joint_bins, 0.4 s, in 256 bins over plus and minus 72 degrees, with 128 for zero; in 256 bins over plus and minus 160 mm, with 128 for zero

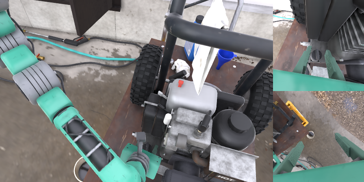R joints -23 1 93 22 111 159 134, 475 -35 921, 0 0 -100, 0 -100 0, 104. L joints -5 10 58 23 84 134 -125, 519 354 757, -20 71 -67, 96 27 0, 42. Torso joints 156. Base. Camera 625 111 1447, -34 46 -82, 76 65 5

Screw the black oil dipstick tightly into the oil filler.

128 128 128 128 128 128 128 255 131 155 110 111 122 147 137 5 128 128 128 128
